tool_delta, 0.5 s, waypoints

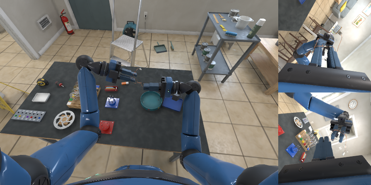R 34 474 383, -100 4 7, -2 -98 21, 2. L -28 439 416, 94 35 -3, 33 -85 42, 18. Base. Camera 1642, 0 81 59, 100 0 0

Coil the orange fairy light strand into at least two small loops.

R527497507500500500498 L500501500500500500501 B500500500
